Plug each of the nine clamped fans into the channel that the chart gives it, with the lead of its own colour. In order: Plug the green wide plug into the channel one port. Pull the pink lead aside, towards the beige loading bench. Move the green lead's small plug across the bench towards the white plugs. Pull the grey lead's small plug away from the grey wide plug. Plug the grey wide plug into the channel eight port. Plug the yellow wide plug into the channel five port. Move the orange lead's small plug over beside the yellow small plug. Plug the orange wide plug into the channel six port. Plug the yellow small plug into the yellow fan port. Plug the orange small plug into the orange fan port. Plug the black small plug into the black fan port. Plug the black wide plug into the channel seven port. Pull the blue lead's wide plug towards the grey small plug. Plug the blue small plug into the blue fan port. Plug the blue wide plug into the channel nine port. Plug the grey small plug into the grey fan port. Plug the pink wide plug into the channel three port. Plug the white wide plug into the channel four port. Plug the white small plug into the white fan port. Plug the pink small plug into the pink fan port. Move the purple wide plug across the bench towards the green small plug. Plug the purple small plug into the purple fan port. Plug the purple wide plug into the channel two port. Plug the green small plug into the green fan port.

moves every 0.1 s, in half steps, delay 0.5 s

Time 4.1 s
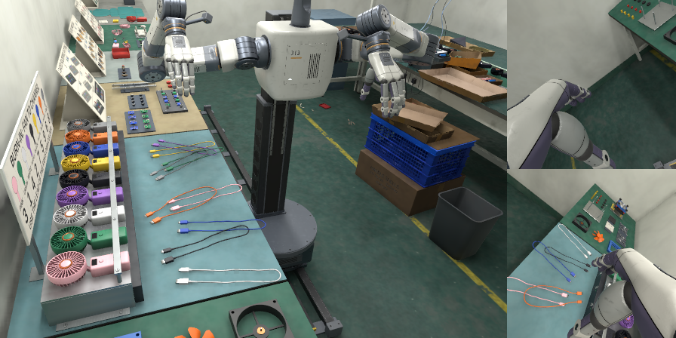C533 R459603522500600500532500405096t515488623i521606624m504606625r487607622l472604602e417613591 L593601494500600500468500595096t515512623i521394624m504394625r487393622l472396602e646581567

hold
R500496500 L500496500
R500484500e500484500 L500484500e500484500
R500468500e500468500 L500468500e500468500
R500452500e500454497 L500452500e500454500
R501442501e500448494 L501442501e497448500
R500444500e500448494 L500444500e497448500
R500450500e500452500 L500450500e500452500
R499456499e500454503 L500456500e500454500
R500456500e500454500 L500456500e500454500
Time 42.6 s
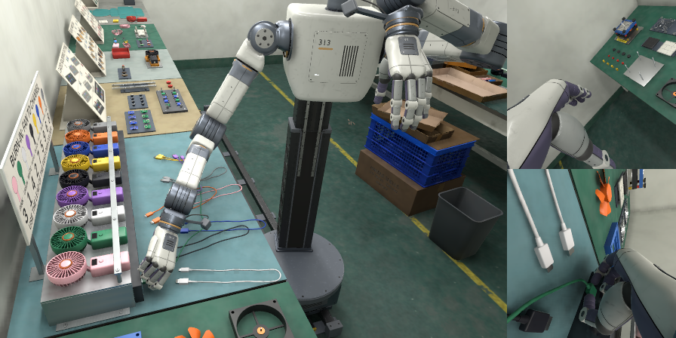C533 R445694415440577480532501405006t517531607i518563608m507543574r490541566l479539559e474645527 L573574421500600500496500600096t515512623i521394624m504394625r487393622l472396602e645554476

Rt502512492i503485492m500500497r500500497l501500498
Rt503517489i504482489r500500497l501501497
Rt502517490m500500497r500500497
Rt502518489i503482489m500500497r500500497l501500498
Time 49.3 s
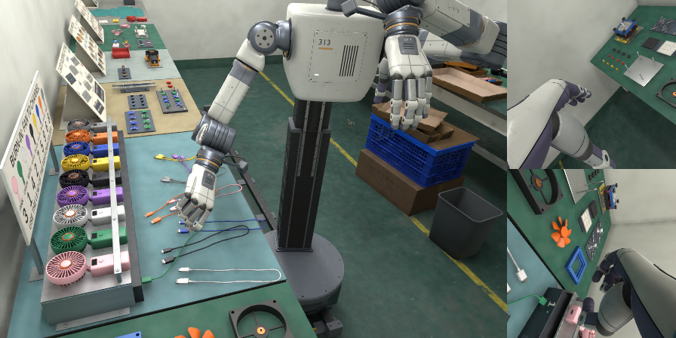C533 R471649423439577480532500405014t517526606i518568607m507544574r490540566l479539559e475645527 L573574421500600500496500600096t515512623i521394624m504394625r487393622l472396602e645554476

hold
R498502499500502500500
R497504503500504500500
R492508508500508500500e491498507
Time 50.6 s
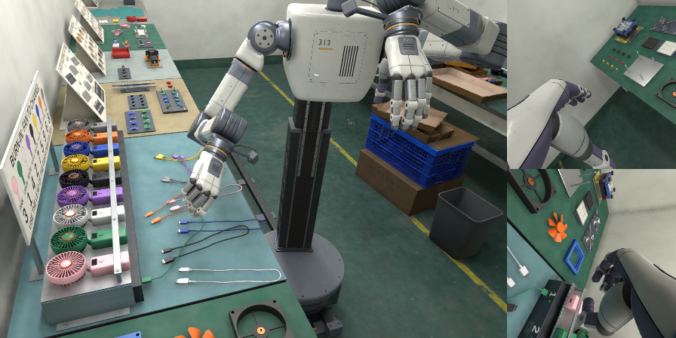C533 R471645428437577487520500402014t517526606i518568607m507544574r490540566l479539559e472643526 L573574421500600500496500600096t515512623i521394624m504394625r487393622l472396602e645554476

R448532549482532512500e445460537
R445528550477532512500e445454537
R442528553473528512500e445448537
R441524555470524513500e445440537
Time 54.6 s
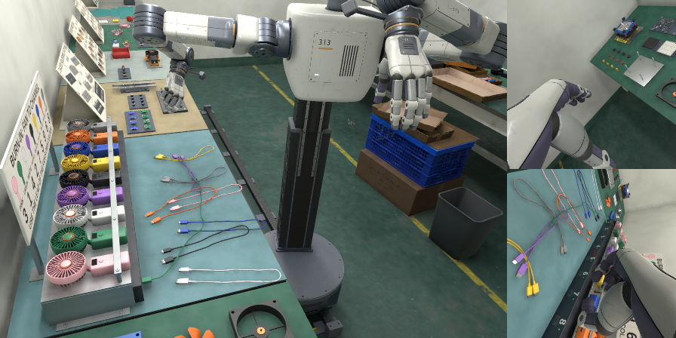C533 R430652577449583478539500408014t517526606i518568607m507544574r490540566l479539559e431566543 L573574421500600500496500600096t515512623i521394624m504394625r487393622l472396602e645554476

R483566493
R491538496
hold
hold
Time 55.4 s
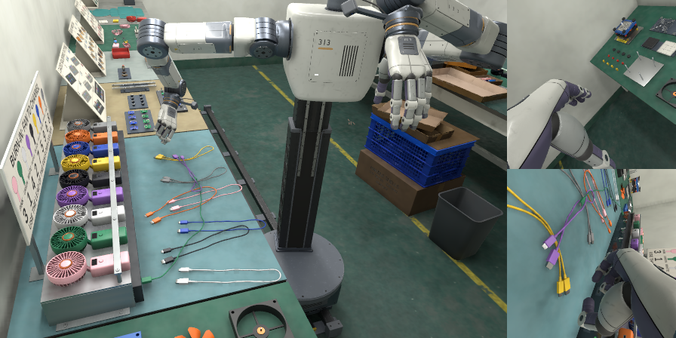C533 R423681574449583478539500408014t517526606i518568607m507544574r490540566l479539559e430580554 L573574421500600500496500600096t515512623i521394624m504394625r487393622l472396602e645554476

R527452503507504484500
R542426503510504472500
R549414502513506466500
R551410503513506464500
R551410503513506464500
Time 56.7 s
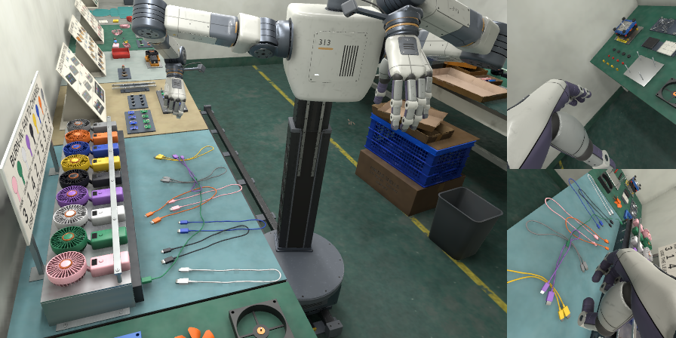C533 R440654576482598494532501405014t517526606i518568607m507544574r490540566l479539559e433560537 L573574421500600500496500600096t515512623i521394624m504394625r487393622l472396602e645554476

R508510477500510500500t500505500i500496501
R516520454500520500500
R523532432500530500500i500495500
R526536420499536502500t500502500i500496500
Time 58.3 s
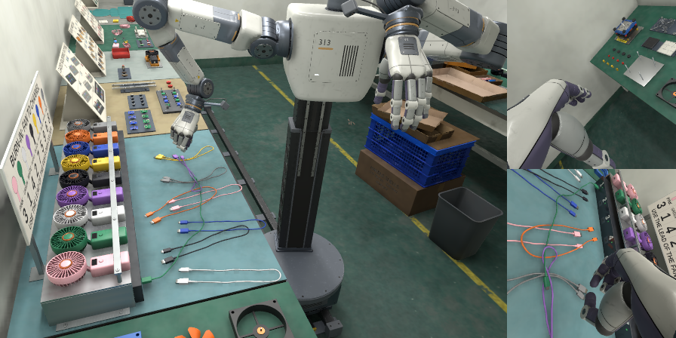C533 R453670538481598505474500403002t517534606i518559607m506544574r490540566l479539559e435552535 L573574421500600500496500600096t515512623i521394624m504394625r487393622l472396602e644554476

R523552432500524500500
R518542449500520500500
R510524472500514500500
hold
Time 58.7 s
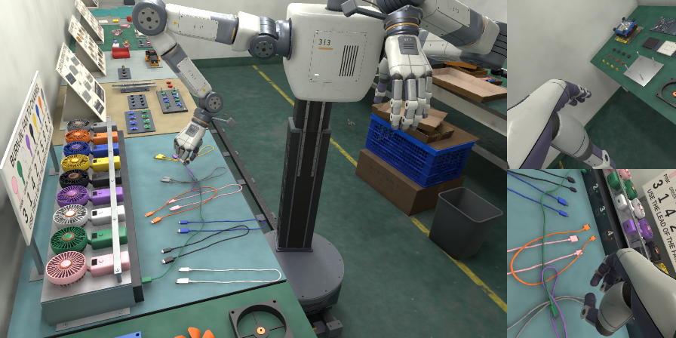C533 R457677527482598510452500412004t517533606i518560608m506544574r490540566l479539560e433559541 L573574421500600500496500600096t515512623i521394624m504394625r487393622l472396602e645554476

hold
hold
hold
R501508503500486500500
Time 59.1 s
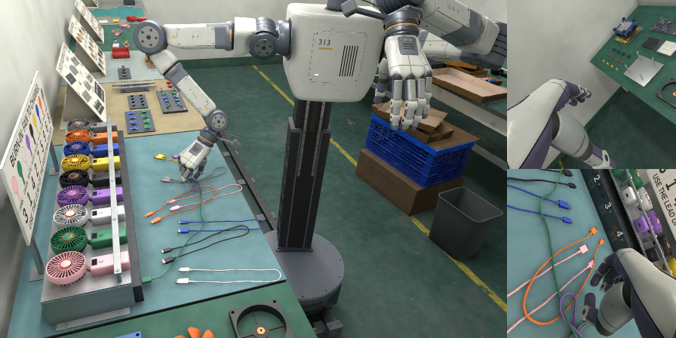C533 R462686515484598513439500421004t517533606i518560608m506544574r490540566l479539560e430577547 L573574421500600500496500600096t515512623i521394624m504394625r487393622l472396602e645554476

R502518505500474500500
R501524507500464500500
R501526507500464500500
R499526506500466500500
R500530504500472500500
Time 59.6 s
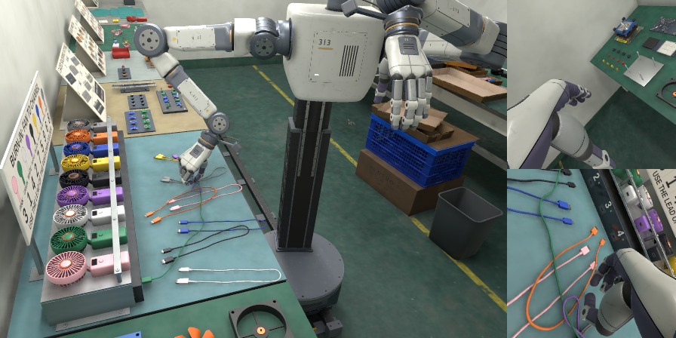C533 R462686514484598513438500422004t517533606i518560608m506544574r490540566l479539560e431580548 L573574421500600500496500600096t515512623i521394624m504394625r487393622l472396602e645554476

R499532502500482500500
R499534502
R497522501
R500510500
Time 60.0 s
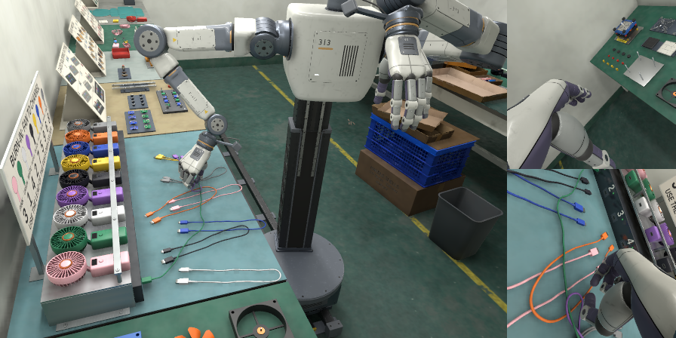C533 R462690515482598509455500411004t517533606i518560608m506544574r490540566l479539560e431580548 L573574421500600500496500600096t515512623i521394624m504394625r487393622l472396602e645554476

hold
hold
R500500500t500505500i500495500
hold
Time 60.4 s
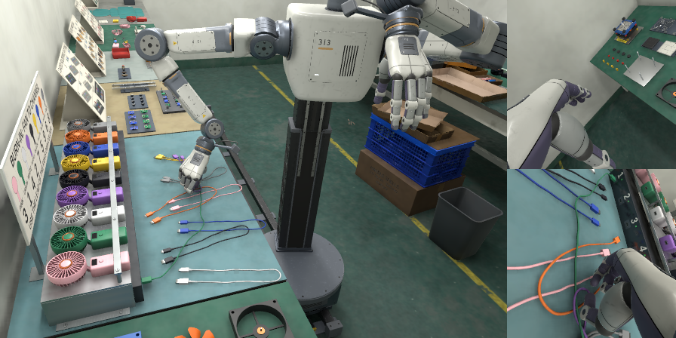C533 R462697516480598507467500406004t517533606i518560608m506544574r490540566l479539560e431584550 L573574421500600500496500600096t515512623i521394624m504394625r487393622l472396602e645554476

Ri501495500
R500502500i501495500
Rt500501500i501495500
Rt500501500i500495499
Rt500504500i500495499
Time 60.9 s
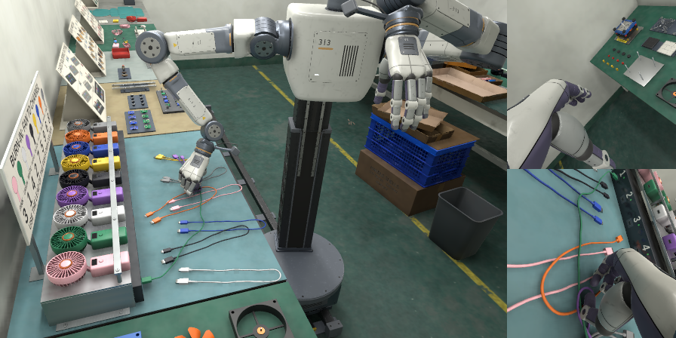C533 R462698515480598507467500406002t517534606i518559608m506544574r490540566l479539560e431584550 L573574421500600500496500600096t515512623i521394624m504394625r487393622l472396602e645554476

Ri501495498
Rt500505500
Rt501502498i501497497
Rt501505496i501494496m501500498r500500498l500500498
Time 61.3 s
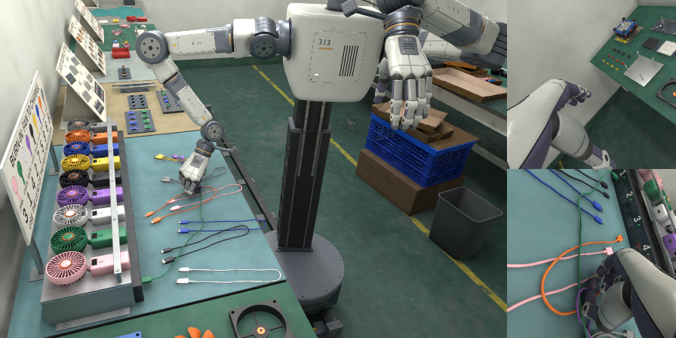C533 R462698515480598507467500406000t517538607i519553609m506544574r490540566l479539560e431585550 L573574421500600500496500600096t515512623i521394624m504394625r487393622l472396602e645554476

Rt501507495i501492494m501500497r500500497
R500490504i501492495m500500497l501500497
R500474511m500500497r500500497
R499464523m500500497r500500497l501501498
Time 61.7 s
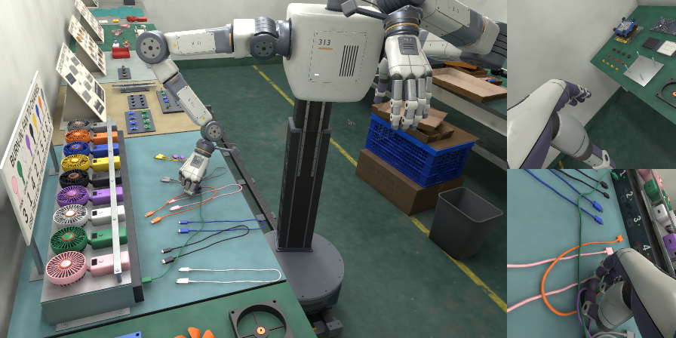C533 R462698515480598507467500406000t518539608i519552609m506544574r490540566l479539560e431585550 L573574421500600500496500600096t515512623i521394624m504394625r487393622l472396602e645554476

R499464537m500500497r500500497l500500498
R497470547m500500497r500500497l500500498
R497474553m500500497l500500498
R494476554500496500500m500500497r500501497l500501498
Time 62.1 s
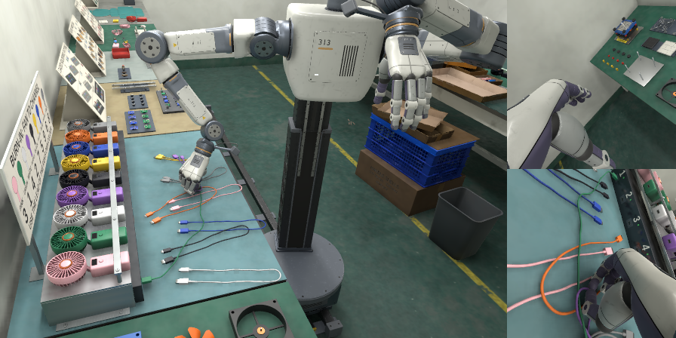C533 R462697516481598507467500406000t518539607i519552608m506544571r490540563l479539557e431584550 L573574421500600500496500600096t515512623i521394624m504394625r487393622l472396602e645554476

R490476552500490500500m500500497l500501498
R487476551500484500500m500500497l500501498
R485476550500482500500m500501498r499501499
R485478550500482500500r499501499l500501499
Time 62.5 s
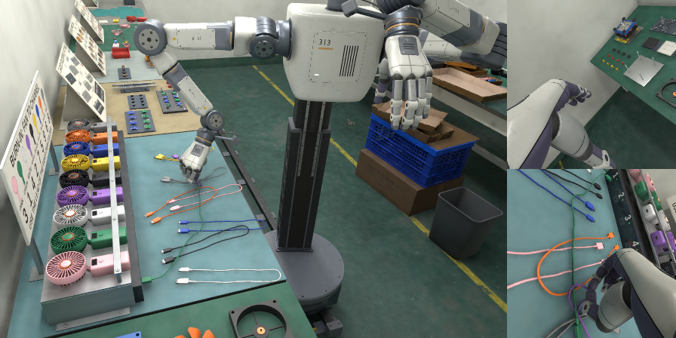C533 R461690523480598507467500406000t518539607i519552608m507544567r490540560l479540554e430577548 L573574421500600500496500600096t515512623i521394624m504394625r487393622l472396602e645554476

R485478550500484500500
R485478550500484500500r500501499
R484478546500484500500
R489482535500488500500r500501499
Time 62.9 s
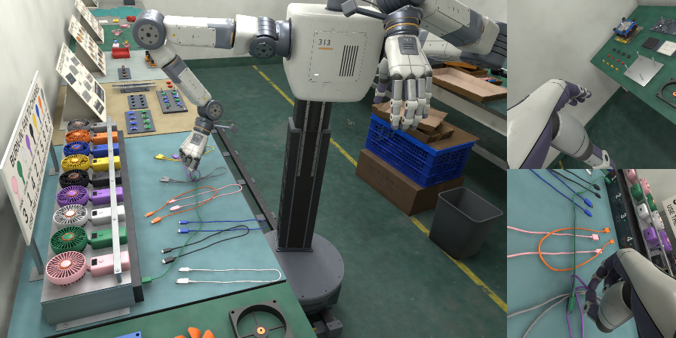C533 R459685533480598505474500403000t518539607i519552608m507544563r491541557l479541552e431570545 L573574421500600500496500600096t515512623i521394624m504394625r487393622l472396602e645554476

R494490519
hold
hold
hold
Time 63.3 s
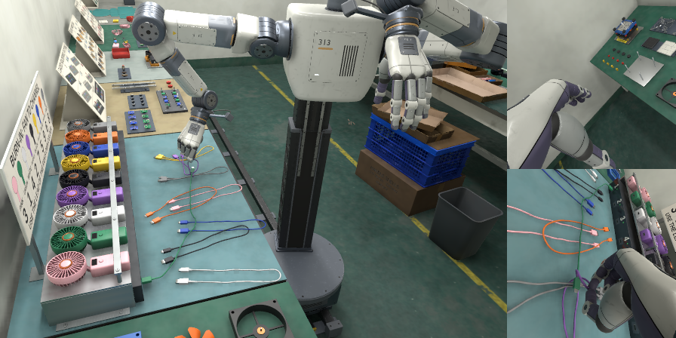C533 R457681542479598503485500401000t518539607i519552608m507545563r490542556l478542551e431566542 L573574421500600500496500600096t515512623i521394624m504394625r487393622l472396602e645554476

hold
hold
hold
hold
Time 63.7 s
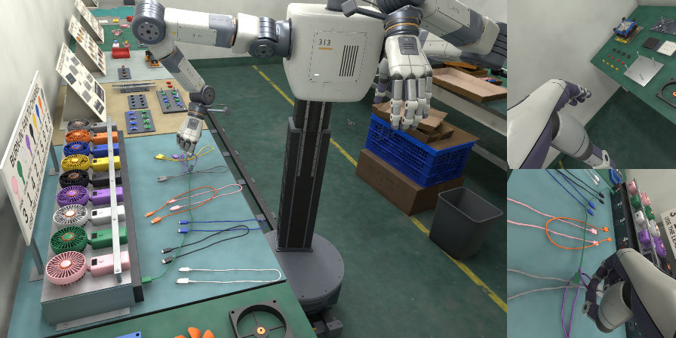C533 R455679546479598502489500401000t518539607i519552608m507545563r490543556l478542551e432564541 L573574421500600500496500600096t515512623i521394624m504394625r487393622l472396602e645554476

hold
hold
hold
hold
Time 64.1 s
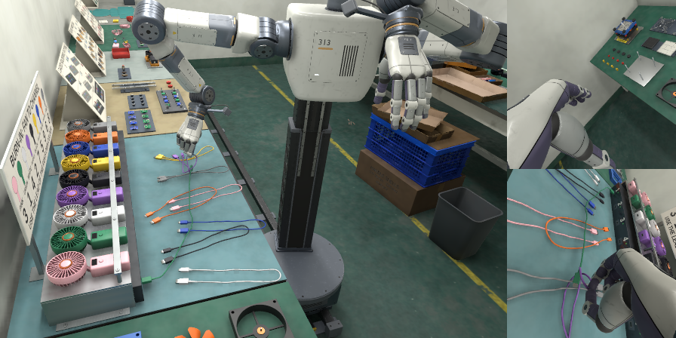C533 R455679546479598502489500401000t518539607i519552608m507545563r490543556l478542551e432564541 L573574421500600500496500600096t515512623i521394624m504394625r487393622l472396602e645554476

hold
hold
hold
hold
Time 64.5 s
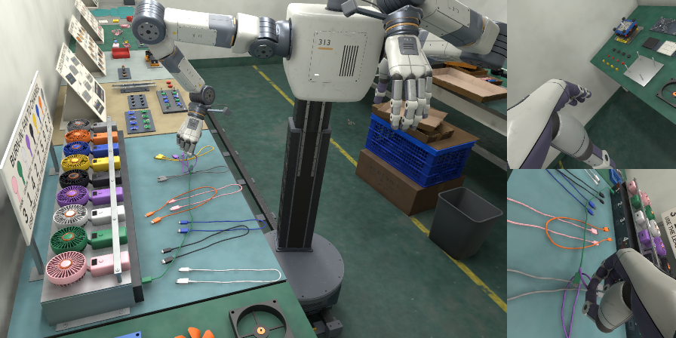C533 R455679546479598502489500401000t518539607i519552608m507545563r490543556l478542551e432564541 L573574421500600500496500600096t515512623i521394624m504394625r487393622l472396602e645554476

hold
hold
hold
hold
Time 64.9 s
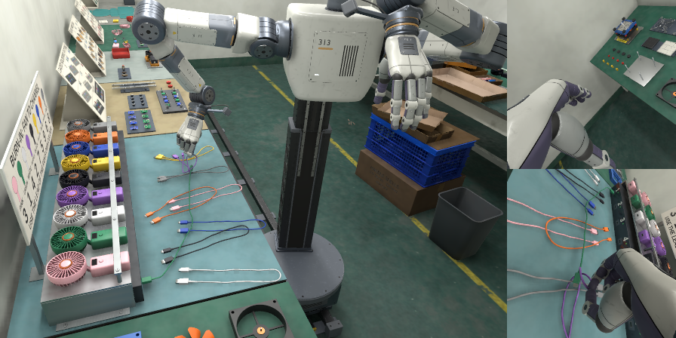C533 R455679546479598502489500401000t518539607i519552608m507545563r490543556l478542551e432564541 L573574421500600500496500600096t515512623i521394624m504394625r487393622l472396602e645554476

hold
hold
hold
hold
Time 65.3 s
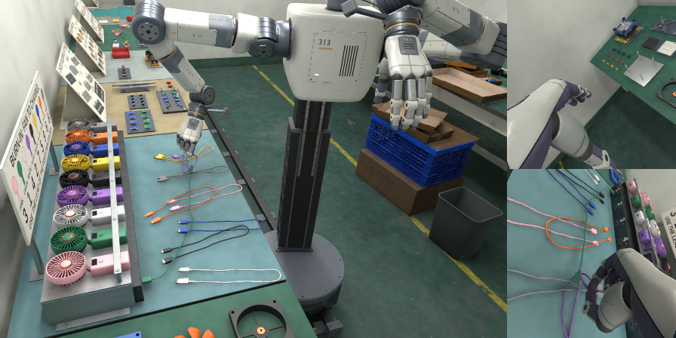C533 R455679546479598502489500401000t518539607i519552608m507545563r490543556l478542551e432564541 L573574421500600500496500600096t515512623i521394624m504394625r487393622l472396602e645554476

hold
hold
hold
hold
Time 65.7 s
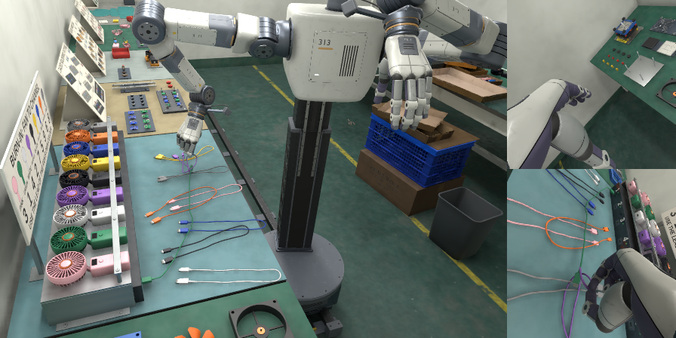C533 R455679546479598502489500401000t518539607i519552608m507545563r490543556l478542551e432564541 L573574421500600500496500600096t515512623i521394624m504394625r487393622l472396602e645554476

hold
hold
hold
R493482501503494499500
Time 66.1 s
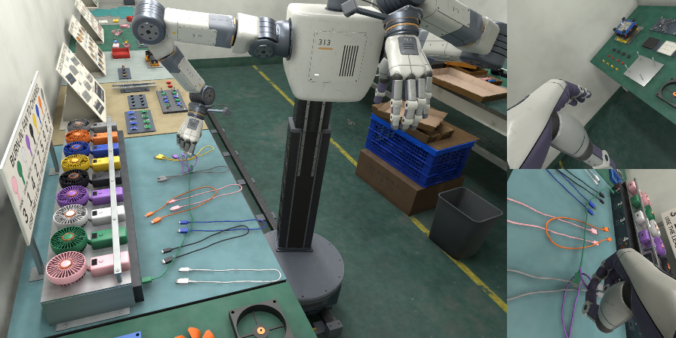C533 R455679546479598502489500401000t518539607i519552608m507545563r490543556l478542551e432564541 L573574421500600500496500600096t515512623i521394624m504394625r487393622l472396602e645554476

R488462502503488497500
R484446502504484495500
R486444503505484493500
R484442502505484493500
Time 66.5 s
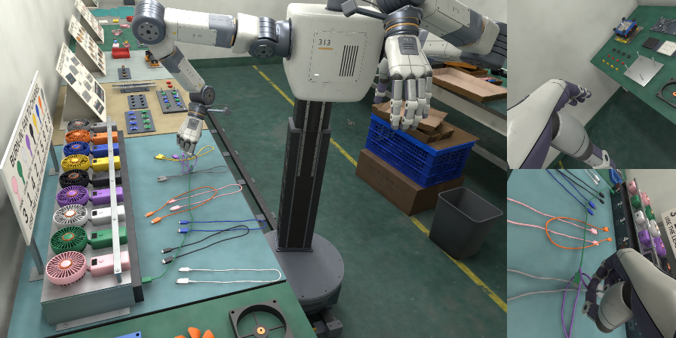C533 R455679546479598502489500401000t518539607i519552608m507545563r490543556l478542551e432564541 L573574421500600500496500600096t515512623i521394624m504394625r487393622l472396602e645554476

R484444502504484495500e530448452
R484442502505482498500e533452449
R486444503507480499500e536454448
R487442501506480501500
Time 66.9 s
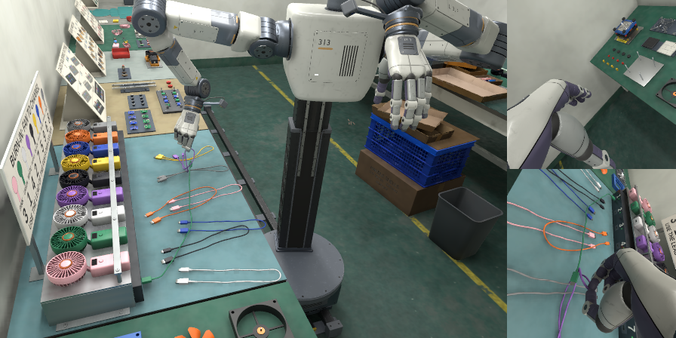C533 R453672546481598503496502400000t518539607i519552608m507545563r490543556l478542551e434558536 L573574421500600500496500600096t515512623i521394624m504394625r487393622l472396602e645554476

R489442500508478501500
R489440500507478503500
R489442500507478503500
R490446498505482502500
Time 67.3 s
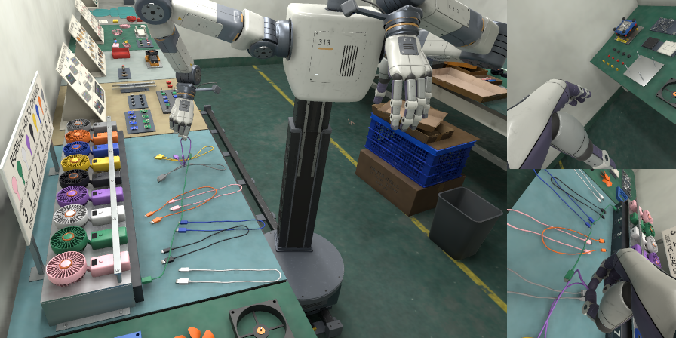C533 R450661547483598504508506400000t518539607i519552608m507545563r490543556l478542551e439547527 L573574421500600500496500600096t515512623i521394624m504394625r487393622l472396602e644554476

R491454500505484502500e538476464
R494472499504490502500
hold
R498498499
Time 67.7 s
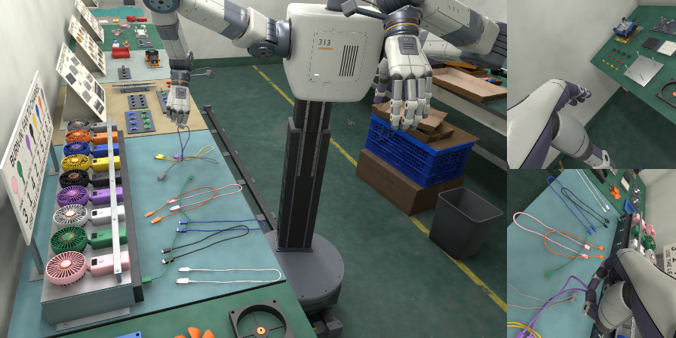C533 R448649547481598506522511403000t518539607i519552608m507545563r490543556l478542551e447538518 L573574421500600500496500600096t515512623i521394624m504394625r487393622l472396602e645554476

hold
hold
hold
hold
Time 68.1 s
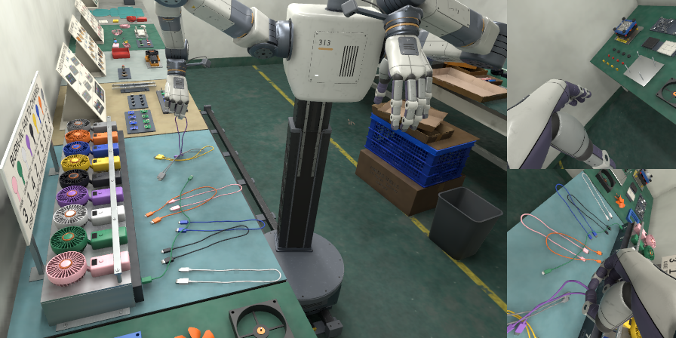C533 R447642547479597508530514406000t518539607i519552608m507545563r490543556l478542551e454533512 L573574421500600500496500600096t515512623i521394624m504394625r487393622l472396602e644554476

hold
hold
hold
hold
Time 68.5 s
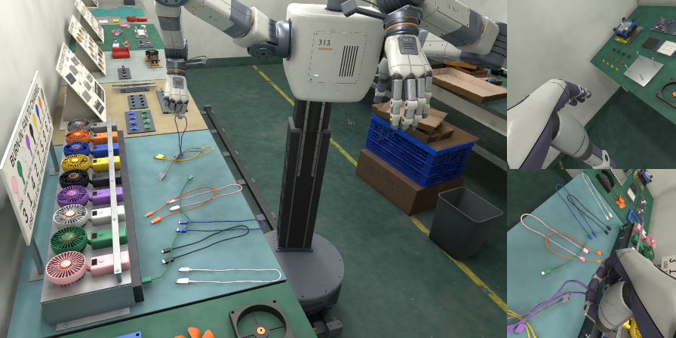C533 R447642547479597508531514406000t518539607i519552608m507545563r490543556l478542551e454532511 L573574421500600500496500600096t515512623i521394624m504394625r487393622l472396602e644554476

hold
hold
hold
hold
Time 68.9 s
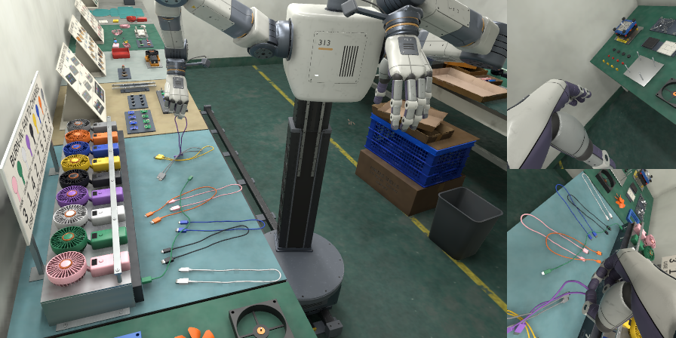C533 R447642547479597508531514406000t518539607i519552608m507545563r490543556l478542551e454532511 L573574421500600500496500600096t515512623i521394624m504394625r487393622l472396602e644554476

R492486499496492500500
R482470496490484502500
R474458495488480503500
R475458493487480505500
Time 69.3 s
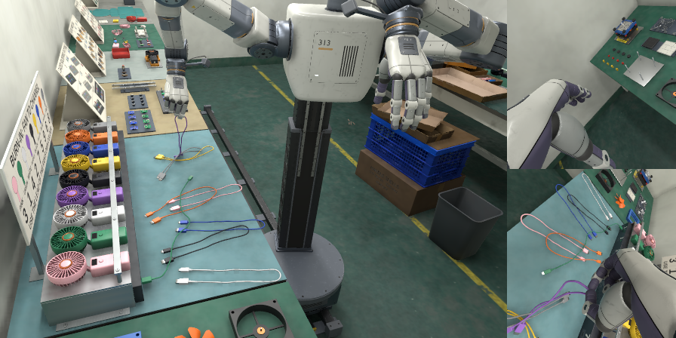C533 R447642547479597508531514406000t518539607i519552608m507545563r490543556l478542551e454532511 L573574421500600500496500600096t515512623i521394624m504394625r487393622l472396602e644554476

R473458492487480505500
R473458492487478505500
R472458494488478503500
R474458495488478503500
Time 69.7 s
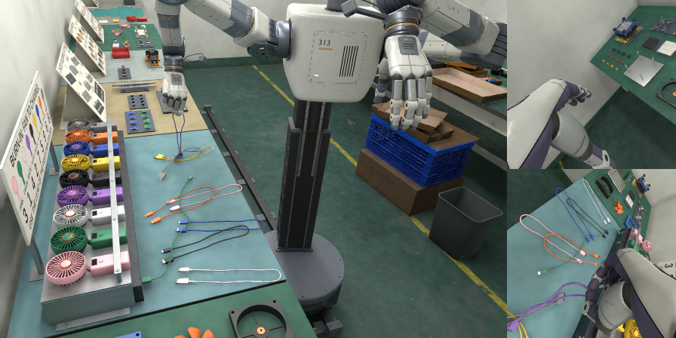C533 R444637546477597501538510408000t518539607i519552608m507545563r490543556l478542551e455531512 L573574421500600500496500600096t515512623i521394624m504394625r487393622l472396602e644554476

R474458495487480505500
R473458492487480505500e500492509
R475460493488480503500
R476466494489482504500
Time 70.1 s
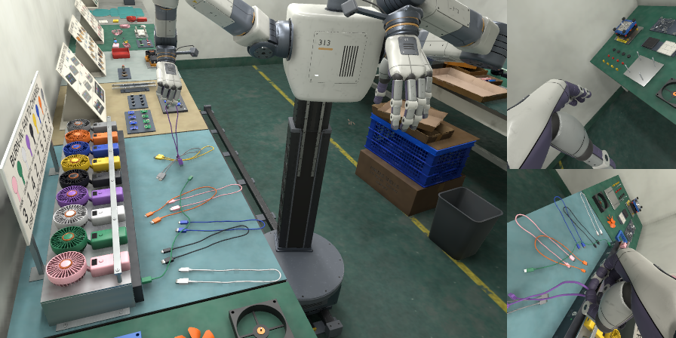C533 R439630544475596491549504413000t518539607i519552608m507545563r490543556l478542551e456528513 L573574421500600500496500600096t515512623i521394624m504394625r487393622l472396602e644554476

R486478496492488503500
R494490499
hold
hold
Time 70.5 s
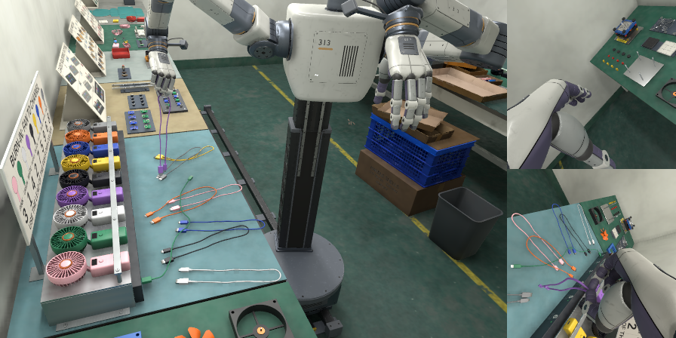C533 R434622543475594479560499420000t518539607i519552608m507545563r490543556l478542551e457526515 L573574421500600500496500600096t515512623i521394624m504394625r487393622l472396602e644554476

hold
hold
hold
hold
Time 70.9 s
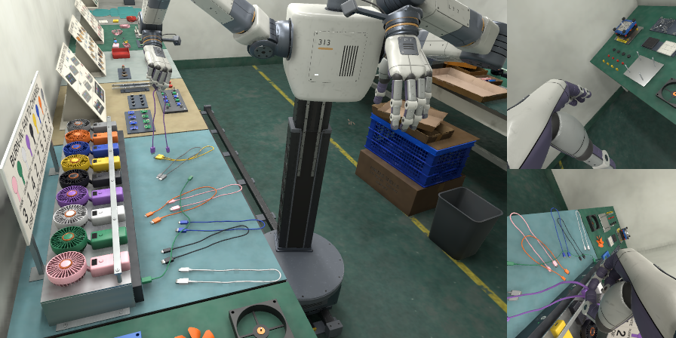C533 R432618542475593473566496425000t518539607i519552608m507545563r490543556l478542551e457525516 L573574421500600500496500600096t515512623i521394624m504394625r487393622l472396602e645554476

hold
hold
hold
hold
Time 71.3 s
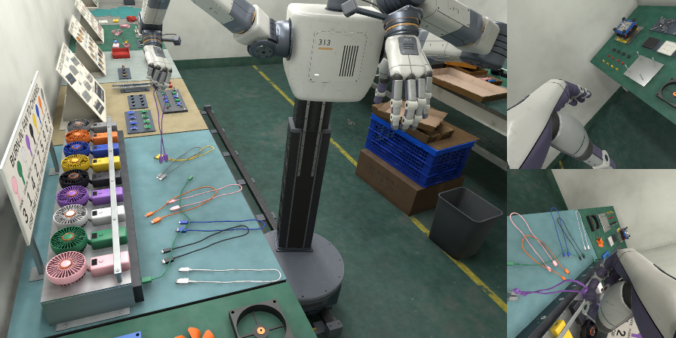C533 R432618542475593473566496425000t518539607i519552608m507545563r490543556l478542551e457525516 L573574421500600500496500600096t515512623i521394624m504394625r487393622l472396602e645554476

R491500520506494501500
R483500543515486500500
R477502562520480500500
R475502568522478501500
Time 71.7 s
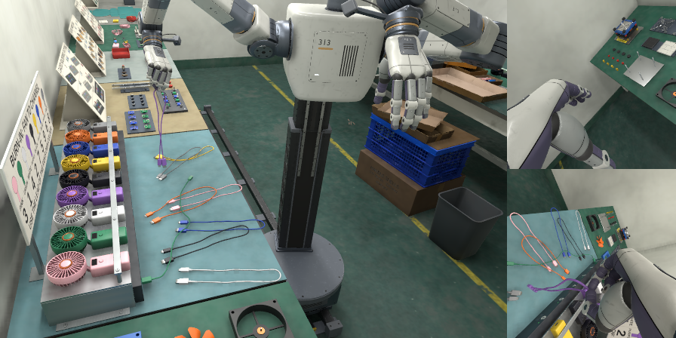C533 R432618542475593473566496425000t518539607i519552608m507545563r490543556l478542551e457525516 L573574421500600500496500600096t515512623i521394624m504394625r487393622l472396602e645554476

R475502568522478501500
R475500568523478501500
R475500568523478501500
R475500568523478501500
